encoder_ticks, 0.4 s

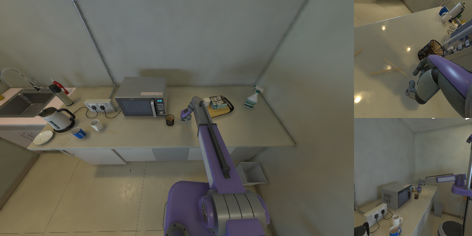R joints -7 77 189 26 -80 -101, 674 142 41, 5 -19 -98, -20 96 -19, 3, tips 18 32 104, 18 64 105, 7 37 86, -9 32 78, -18 32 70. Torso joints 697. Base. Camera 32 177 879, 62 5 -78, 8 -100 0
1973,2930,189,2346,1134,901,3,18,32,104,18,64,105,7,37,86,-9,32,78,-18,32,70,697,0,0,2048

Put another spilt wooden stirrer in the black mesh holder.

1973,2926,192,2346,1129,901,3,17,32,104,18,63,105,7,37,87,-9,31,77,-18,32,70,697,0,0,2048
